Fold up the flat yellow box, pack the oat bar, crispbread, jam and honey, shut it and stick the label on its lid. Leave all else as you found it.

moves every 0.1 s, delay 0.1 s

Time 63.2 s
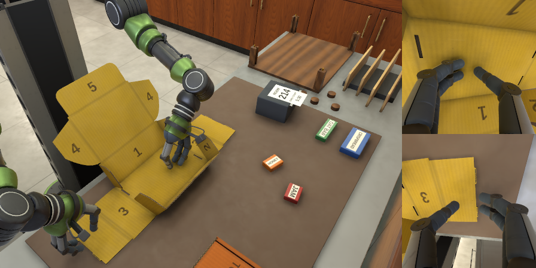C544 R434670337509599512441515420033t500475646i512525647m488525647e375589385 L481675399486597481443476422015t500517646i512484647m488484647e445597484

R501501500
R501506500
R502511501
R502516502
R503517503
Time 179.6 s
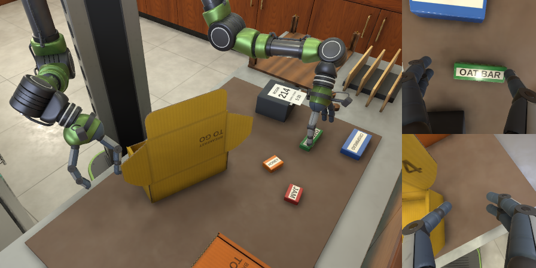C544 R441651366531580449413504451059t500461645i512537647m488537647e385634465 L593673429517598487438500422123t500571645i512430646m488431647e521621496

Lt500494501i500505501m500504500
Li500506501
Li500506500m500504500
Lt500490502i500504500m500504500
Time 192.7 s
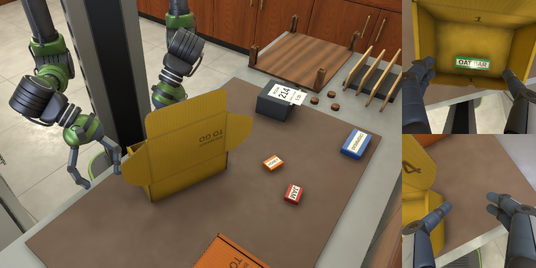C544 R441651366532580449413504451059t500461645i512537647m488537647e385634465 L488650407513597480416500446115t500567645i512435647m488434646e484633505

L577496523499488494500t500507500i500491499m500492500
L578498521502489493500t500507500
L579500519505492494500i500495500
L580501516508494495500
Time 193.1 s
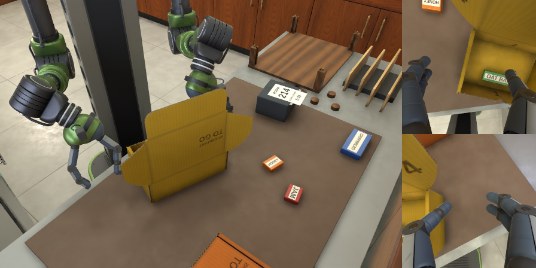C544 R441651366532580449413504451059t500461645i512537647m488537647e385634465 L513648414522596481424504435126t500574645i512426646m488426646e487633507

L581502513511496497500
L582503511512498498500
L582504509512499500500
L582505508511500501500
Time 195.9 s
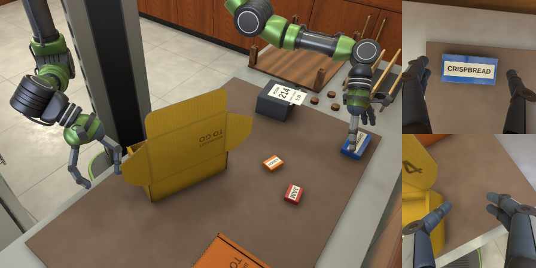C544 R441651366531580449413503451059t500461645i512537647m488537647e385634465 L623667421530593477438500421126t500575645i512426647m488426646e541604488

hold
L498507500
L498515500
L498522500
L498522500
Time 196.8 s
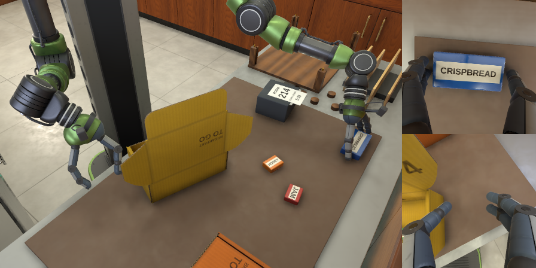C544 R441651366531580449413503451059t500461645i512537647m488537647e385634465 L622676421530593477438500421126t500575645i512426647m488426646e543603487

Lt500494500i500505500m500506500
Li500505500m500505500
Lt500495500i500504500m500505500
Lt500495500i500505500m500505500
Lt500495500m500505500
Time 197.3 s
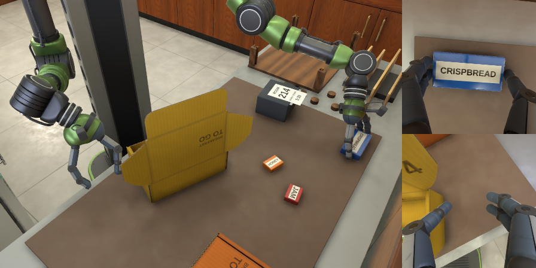C544 R441651366531580449413503451059t500461645i512537647m488537647e385634465 L622676421530593477438500421117t500567645i512433647m488434647e543603487

Lt500495500i500504500m500505500
Lt500499500i500501500m500501500
Lt500495501i500503501m500504501
Lt500491502i500505501m500507502
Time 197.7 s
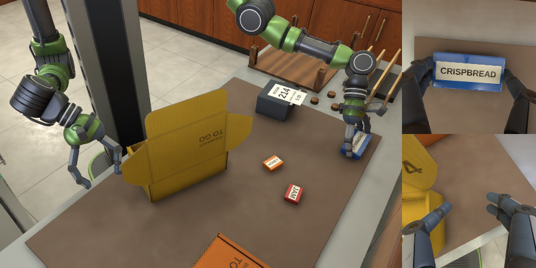C544 R441651366531580449413503451059t500461645i512537647m488537647e385634465 L622676421530593477438500421112t500564645i512435647m488436646e543603487

Lt500489502i500507502m500508502
Lt500491502
Lt500490502i500509502m500510502
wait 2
L498477500
L494456500499501501500
L476449499498503502500
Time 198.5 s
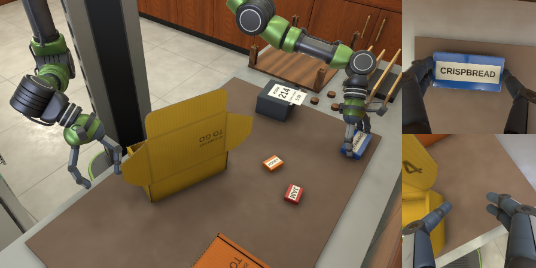C544 R441651366531580449413503451059t500461645i512537647m488537647e385634465 L622673420529593477438500421110t500563646i512436647m488436647e541604488

L454459499498505503500
L434474498498506503500
L424483498499506503500
L420489500500506502500
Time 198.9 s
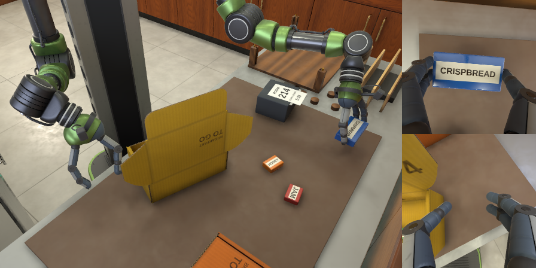C544 R441651366531580449413503451059t500461645i512537647m488537647e385634465 L608660420526593473434497425110t500563646i512436647m488436647e528616492

L419491501501505501500
L419491502502503500500
L418491502503502500500
L418490503
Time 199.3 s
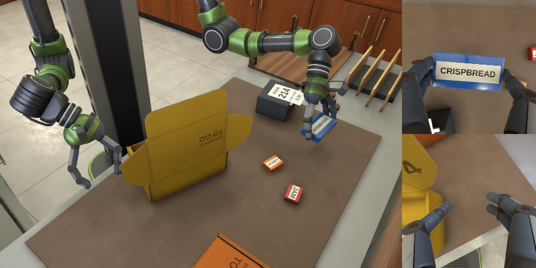C544 R441651366531580449413503451059t500461645i512537647m488537647e385634465 L582656420524593473431497428110t500563646i512436647m488436647e511626498

L419488503503502499500
L420487502503502499500
L420486501503504499500
L421486499502505499500
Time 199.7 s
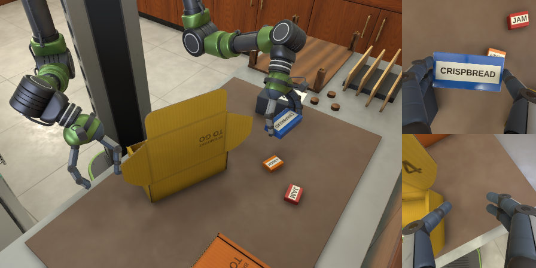C544 R441651366531580449413503451059t500461645i512537647m488537647e385634465 L555653420525594476429501429110t500563646i512436647m488436647e496631505

L421486496502506500500
L422487492501507500500
L423489487501508500500
L424492481500509501500
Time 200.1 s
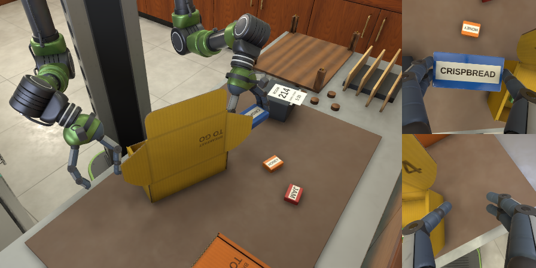C544 R441651366531580449413503451059t500461645i512537647m488537647e385634465 L529648418524594477425503434110t500563646i512436647m488436647e487633509

L426495474500510502500
L429499467500510502500
L433503460500510503500
L436508455500509503500
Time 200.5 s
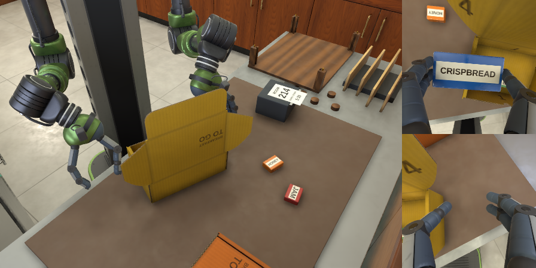C544 R441651366531580449413503451059t500461645i512537647m488537647e385634465 L505647409521594475418503443110t500563646i512436647m488436647e485633506

L441509455500508504500
L458507467
hold
L493501495499501501500
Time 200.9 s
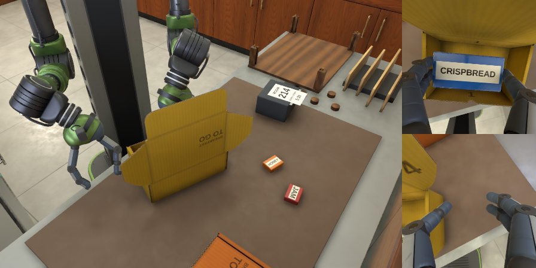C544 R441651366531580449413504451059t500461645i512537647m488537647e385634465 L487650396516595474414501449110t500563646i512436647m488436647e483631498

hold
hold
hold
hold
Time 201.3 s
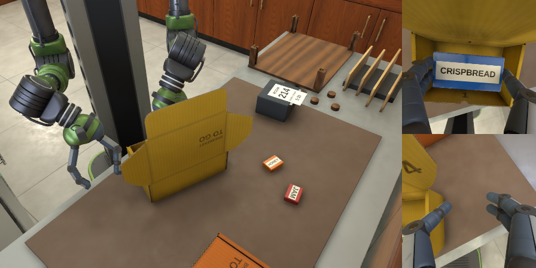C544 R441651366532580449413504451059t500461645i512537647m488537647e385634465 L486650395515595473413500450110t500563646i512436647m488436647e483631498

hold
L502500501
hold
hold
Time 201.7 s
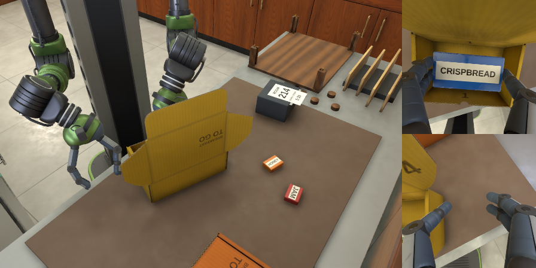C544 R441651366532580449413504451059t500461645i512537647m488537647e385634465 L486650395515595473413500450110t500563646i512436647m488436647e484631498

hold
hold
L500518501
L500538501
L500555501
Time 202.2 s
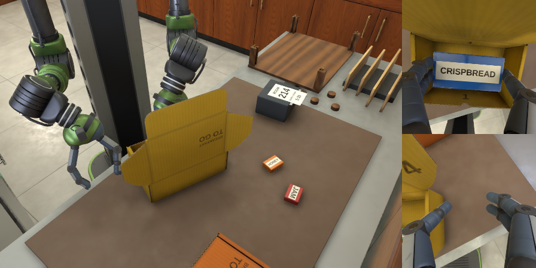C544 R441651366532580449413504451059t500461645i512537647m488537647e385634465 L486655395515595473413500450110t500563646i512436647m488436647e483632499

L500557501
L500549501
L500537502t500493501i500506501m500507501
L500522502t500498500i500502500m500502500
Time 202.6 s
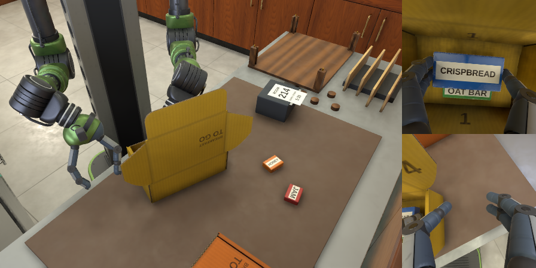C544 R441651366532580449413504451059t500461645i512537647m488537647e385634465 L486672395515595473413500450110t500563646i512436647m488436647e483632503

Lt500501500i500499500m500499500
Lt500502500i500498500m500498500
Lt500503500i500497500m500497500
Lt500504500i500496500m500496500
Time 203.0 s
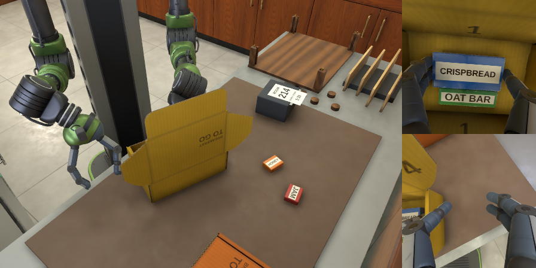C544 R441651366532580449413504451059t500461645i512537647m488537647e385634465 L486675395515595473413500450115t500566645i512433647m488433646e483632504

Lt500508500i500494500m500494500
Lt500506500i500497500
Li500498500
hold
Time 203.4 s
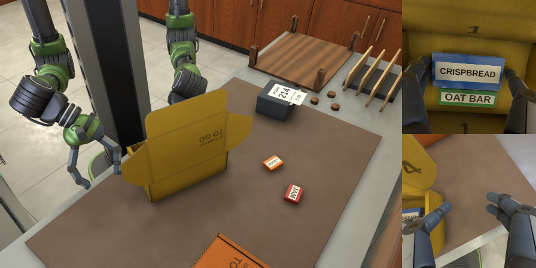C544 R441651366532580449413504451059t500461645i512537647m488537647e385634465 L486675395515595473413500450126t500573645i512428647m488427646e483632504

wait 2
L500476501
L500454501
L500434500
L501430502t500495500i500504500m500505500
L503427506499500501500t500487500i500512500m500513500
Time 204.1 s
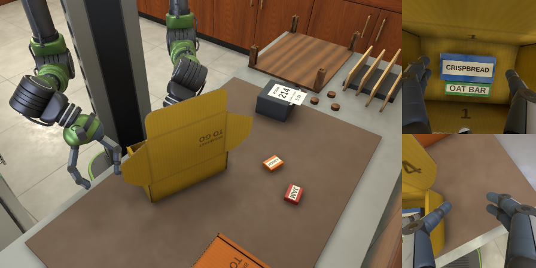C544 R441651366532580449413504451059t500461645i512537647m488537647e385634465 L486661395515595473413499450126t500573645i512428647m488427646e483632500

L505424511497499503500t500487500i500512500m500513500
L508422515495499505500t500488500i500511500m500512500
L512420516493498505500t500488500i500511500m500512500
L518420513491497505500t500488500i500511500m500513500
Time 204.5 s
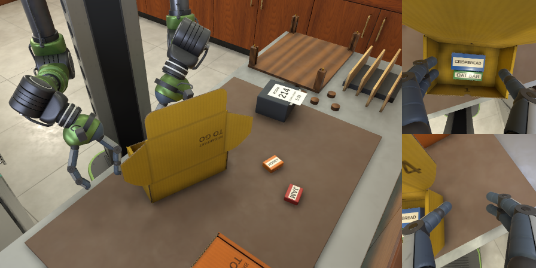C544 R441651366532580449413504451059t500461645i512537647m488537647e385634465 L488635398512594469414494449099t500558645i512442647m488443646e485630495

L523421507490496503500t500488500i500511500m500512500
L530425498490495503500t500495500i500510500m500505500
L538432488493494502500t500495500i500504500m500505500
L550449477501493503500t500499500i500499500m500501500
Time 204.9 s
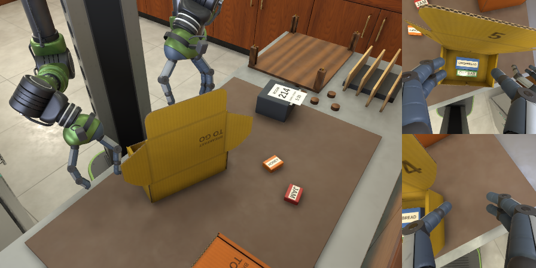C544 R441651366532580449413504451059t500461645i512537647m488537647e385634465 L496610399510591459417485447075t500547645i512454647m488454646e492626484

L560469469509493505500t500495500i500501500m500504500
L566497467516492507500t500499500i500503500m500501500
L566521469519492508500t500497500i500503500m500503500
L562541474517490507500t500501500m500501500
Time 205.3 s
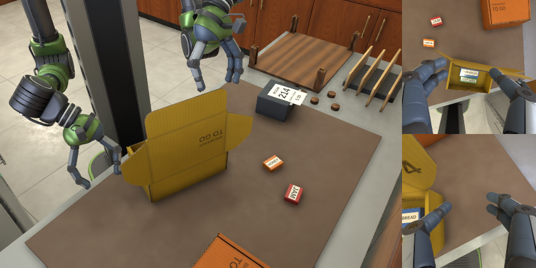C544 R441651366532580449413504451059t500461645i512537647m488537647e385634465 L515601389507595469422486438070t500543645i512456647m488457646e504615468

L557552477512489505500m500500501
L553559479506487501500m500499500
L552562480502486498500
L552563482500485495500
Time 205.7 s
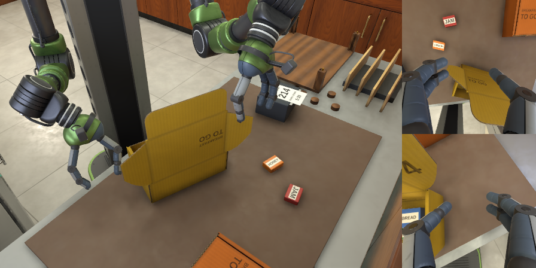C544 R441651366532580449413504451059t500461645i512537647m488537647e385634465 L535617381504599484432491427070t500544645i512456647m488457647e510612467

L552564483499485494500
L551564484499486493500
L549566486500487493500
L543567490502490494500
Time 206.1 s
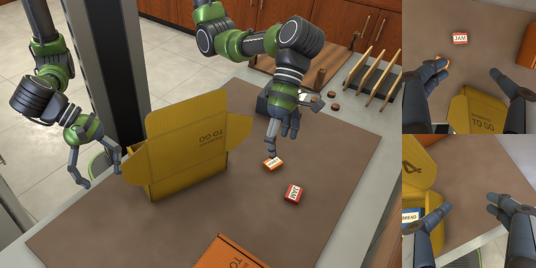C544 R441651366531580449413504451059t500461645i512537647m488537647e385634465 L552638375512598486444494417070t500544645i512456647m488457647e513611468

L536567494503492495500
L523565498502495496500
L511559500
L502542501500499498500
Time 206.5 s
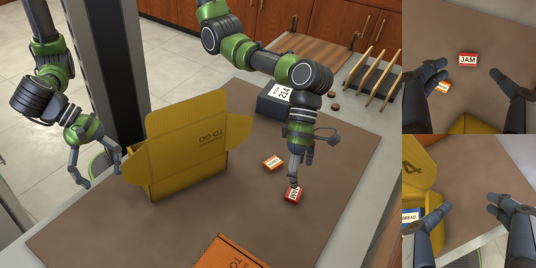C544 R441651366531580449413503451059t500461645i512537647m488537647e385634465 L564660373517598490452500412070t500544645i512456647m488457647e516609467

hold
hold
hold
hold
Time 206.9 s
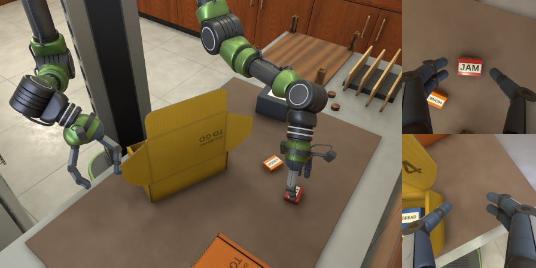C544 R441651366532580449413503451059t500461645i512537647m488537647e385634465 L564668373518598490452500412070t500544645i512456647m488457647e516609467

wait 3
L499499501
hold
hold
L498515501500501500500
L497529501500503500500t500496500i500504500m500504500
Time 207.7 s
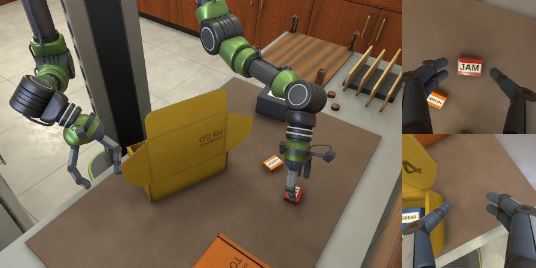C544 R441651366531580449413504451059t500461645i512537647m488537647e385634465 L564669373518598490452500412070t500544645i512456647m488457647e515609467

L497529501t500495500i500505500m500505500
Lt500495500m500505500
Lt500495500i500505500m500505500
L499500501t500495500i500505500m500505500
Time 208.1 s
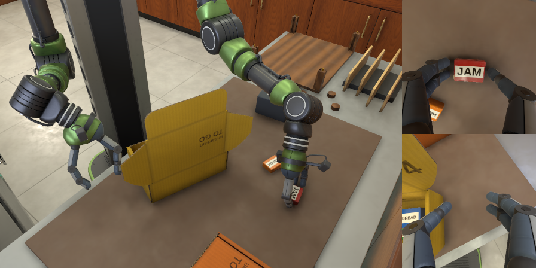C544 R441651366531580449413503451059t500461645i512537647m488537647e385634465 L564676373518598490450500413061t500539645i512461647m488461646e516608466

Lt500495500i500505500m500505500
Lt500495500i500505500m500505500
Lt500495500i500505500m500505500
Lt500495500i500505500
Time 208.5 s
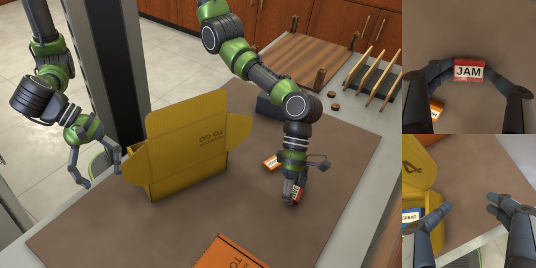C544 R441651366532580449413503451059t500461645i512537647m488537647e385634465 L564676373518598490450501414052t500534646i512466647m488462647e516608466

Lt500501500i500501500m500505500
Lt500501500
Lm500505500
Lt500496499i500503499m500501500
Lt500493499i500505499m500504500
Lt500490498i500507498m500506499
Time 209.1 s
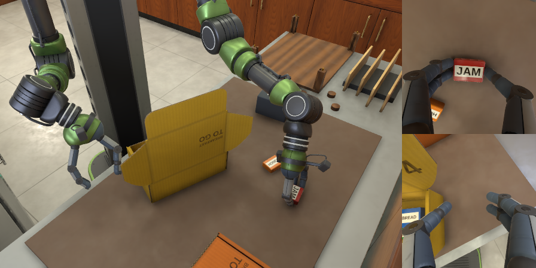C544 R441651366532580449413503451059t500461645i512537647m488537647e385634465 L564676373518598490450501414051t500533645i512467647m488464647e516608466

Li500508498m500507499
Lt500492498i500510498m500507499
hold
hold
L499477501
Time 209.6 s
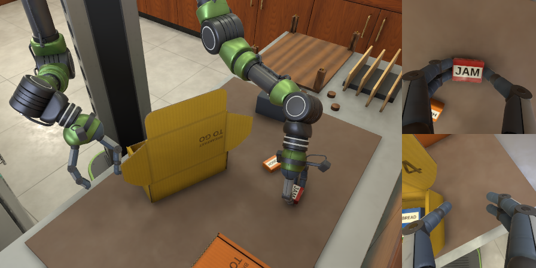C544 R441651366531580449413503451059t500461645i512537647m488537647e385634465 L564676373518598490450501414048t500531645i512466647m488465646e516608466

L497455500499500500500
L490434500497502499500
L479429502495504498500
L468430505493506497500
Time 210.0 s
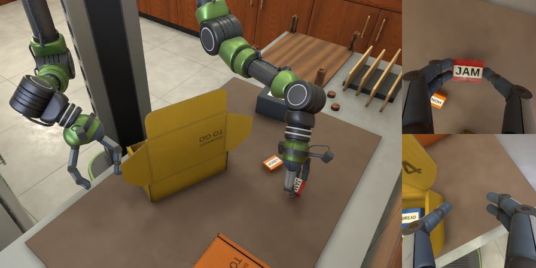C544 R441651366531580449413503451059t500461645i512537647m488537647e385634465 L562662373518598488449499414048t500531645i512466647m488466646e513611468

L461432507492507496500
L456434510492508496500
L453436511493509495500
L452436513493509495500
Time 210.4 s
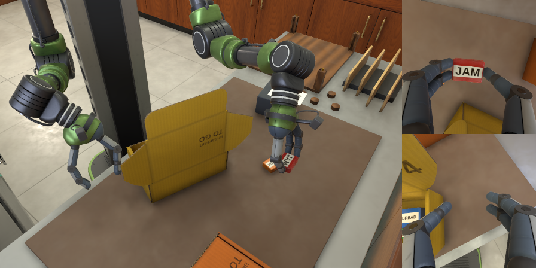C544 R441651366531580449413504451059t500461645i512537647m488537647e385634465 L549640375521595478442494419048t500531645i512466647m488466646e507617473

L452436513493509495500
L454435513492509496500
L455435513491508496500
L455435515490508496500
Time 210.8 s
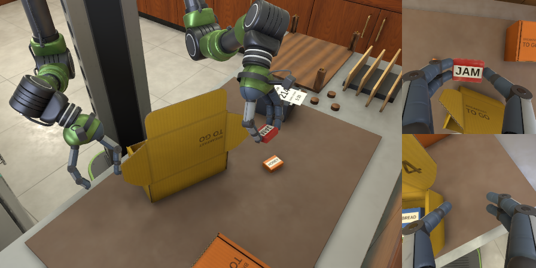C544 R441651366532580449413504451059t500461645i512537647m488537647e385634465 L534618378524591467433491426047t500531645i512466647m488466646e502619474

L455437518488508496500
L452441524487508496500
L448449530487508497500
L443467535489509498500
